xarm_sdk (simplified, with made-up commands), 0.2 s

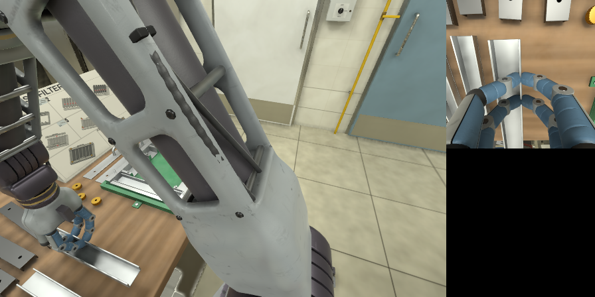R 700 178 71, -1 1 -100, 36 -93 -1, 0, tips 19 -6 145, 18 6 146, -18 6 146, -18 -6 146. Base. Camera 277 126 535, 53 -58 -62, -74 -67 0
arm.set_servo_cartesian([699.9, 177.8, 71.4, -179.6, 0.2, 21.4])
arm.set_gripper_position(0)
arm.move_thumb(18.7, -5.6, 145.2)
arm.move_index(18.4, 6.3, 145.7)
arm.move_middle(-18.4, 6.4, 145.6)
arm.move_ring(-18.4, -5.5, 145.7)
base.move(0.0, 0.0, 0.0)

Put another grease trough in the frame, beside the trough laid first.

arm.set_servo_cartesian([724.5, 130.4, 87.6, -179.6, 0.3, 21.8])
arm.move_thumb(18.7, 25.0, 123.3)
arm.move_index(18.4, -37.9, 108.7)
arm.move_middle(-18.4, -37.0, 109.2)
arm.move_ring(-18.4, 38.3, 108.4)
base.move(0.0, -0.1, 0.0)
